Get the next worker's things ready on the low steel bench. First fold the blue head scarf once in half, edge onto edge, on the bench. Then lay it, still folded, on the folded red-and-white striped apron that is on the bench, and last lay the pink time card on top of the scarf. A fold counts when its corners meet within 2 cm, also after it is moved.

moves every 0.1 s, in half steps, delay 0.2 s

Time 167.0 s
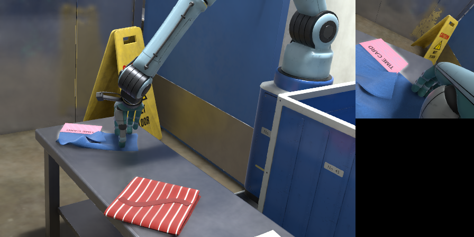C522 R469660592499600501478499598068t518513648i525599649m505598649r485600645l467602630e543521597

R558504501500470500500
R558504501498470499500
R559504499498470499500
R558504501498470499500m500500501
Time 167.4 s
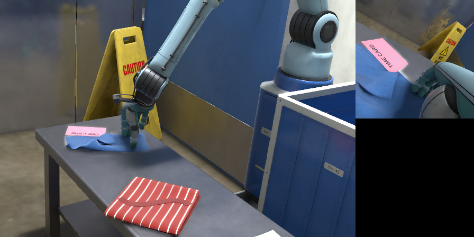C522 R477660592499600501463498593068t519513648i525599649m505599649r485600645l467602630e550516598

R559504499500470500500t499500500
R559504499500470500500
R559506499500472500500
R559506502499472497500
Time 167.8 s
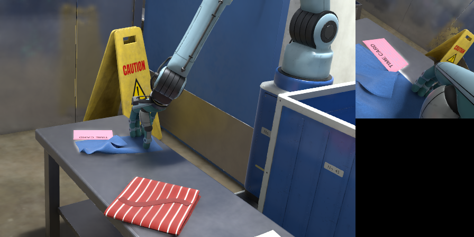C522 R486660592498600501448498586068t518513648i525599649m505599649r485600645l467602630e557513599

R558506501499472497500
R555506501499472497500
R540506501498480499500
Rm499500500
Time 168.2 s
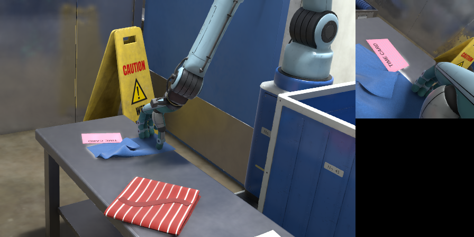C522 R494660592499600501436498577068t518513648i525599649m505599649r485600645l467602630e564509601

Rt499499501
Rm499500501
hold
hold
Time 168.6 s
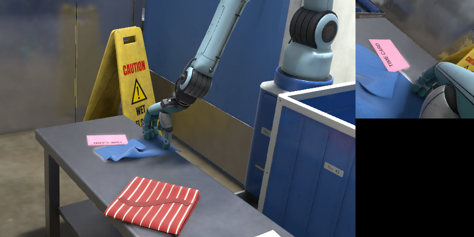C522 R497660592499600501432499574068t518513648i525599649m504599649r485600645l467602630e566508602

Rt500499500
hold
R503506499
R499506497500502500500
R493506495m501500500
R490506493500504500500t500499499
R488506492
Rt502499499
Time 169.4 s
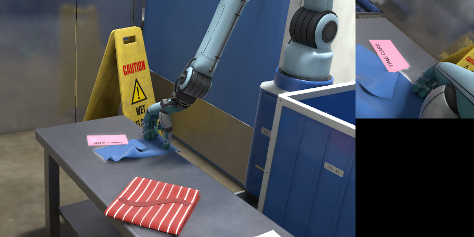C522 R497660592499600501433499574068t517513648i525599649m504599649r485600645l467602630e566509602

R497494498t502500500
R498472499e503476502
R494452498498502499500m500501501
R482436495500506500500
